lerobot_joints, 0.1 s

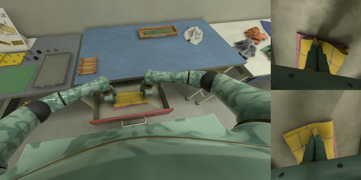R joints 56 29 -90 83 92 -79 -12, 390 -121 757, -16 14 -98, -99 -1 16, 2. L joints 49 27 -80 83 89 -87 -10, 385 109 756, -18 -14 -98, 98 -1 -18, 2. Torso joints 381. Base. Camera 115 -10 1399, 47 -7 -88, -15 -99 0
{"right_j1.pos": 56.0, "right_j2.pos": 29.0, "right_j3.pos": -89.9, "right_j4.pos": 83.5, "right_j5.pos": 92.1, "right_j6.pos": -78.8, "right_j7.pos": -11.6, "right_grip.pos": 2, "left_j1.pos": 49.4, "left_j2.pos": 26.8, "left_j3.pos": -80.3, "left_j4.pos": 83.0, "left_j5.pos": 89.3, "left_j6.pos": -86.9, "left_j7.pos": -9.8, "left_grip.pos": 2, "t1.pos": 381.2, "forward.pos": 0.0, "left.pos": 0.0, "turn_left.pos": 0.0}

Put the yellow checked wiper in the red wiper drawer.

{"right_j1.pos": 54.8, "right_j2.pos": 30.5, "right_j3.pos": -90.4, "right_j4.pos": 87.3, "right_j5.pos": 84.1, "right_j6.pos": -75.4, "right_j7.pos": -8.7, "right_grip.pos": 0, "left_j1.pos": 47.9, "left_j2.pos": 28.3, "left_j3.pos": -80.5, "left_j4.pos": 86.7, "left_j5.pos": 82.0, "left_j6.pos": -83.2, "left_j7.pos": -8.2, "left_grip.pos": 0, "t1.pos": 381.2, "forward.pos": 0.0, "left.pos": 0.1, "turn_left.pos": 0.0}
